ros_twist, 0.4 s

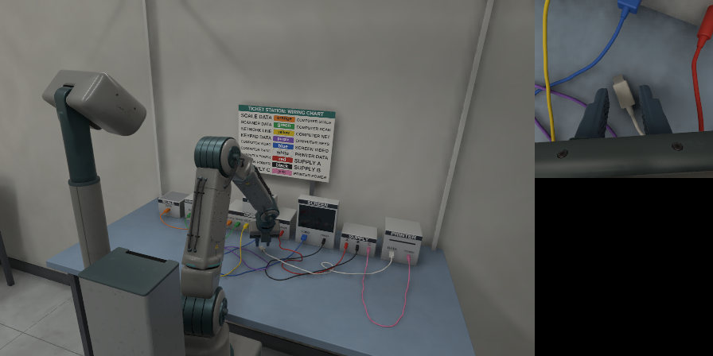R 547 12 39, 43 21 -88, 45 -89 0, 31. Base. Camera -502 -355 701, 89 30 -33, 33 -94 3

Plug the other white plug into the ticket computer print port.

twist: {linear: {x: 0.002, y: 0.002, z: -0.015}, angular: {x: -0.04, y: 0.06, z: 0.45}}
gripper: {position: 0.031}
cmd_vel: {linear: {x: 0.000, y: 0.000}, angular: {z: 0.000}}
